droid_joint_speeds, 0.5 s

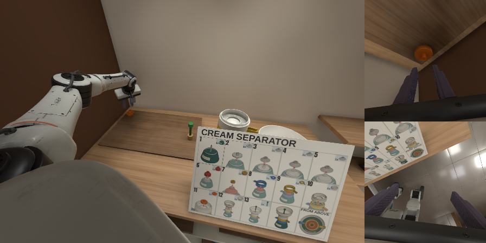R joints 106 44 -78 107 -70 109 -112, 398 -188 294, -1 0 -100, 0 -100 0, 128. L joints 90 69 -112 41 76 -56 -117, 442 833 88, 9 55 -83, -99 16 0, 36. Torso joints 395. Base. Head 43 38. Camera 133 60 537, 57 54 -61, 69 -73 0

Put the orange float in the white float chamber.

[-0.02, 0.01, -0.01, 0.02, -0.02, -0.02, 0.00, 0.00, -0.03, -0.02, -0.03, -0.04, 0.05, 0.04, -0.01, 0.72, 0.010, 0.000, 0.000, 0.000, 0.00, 0.00]
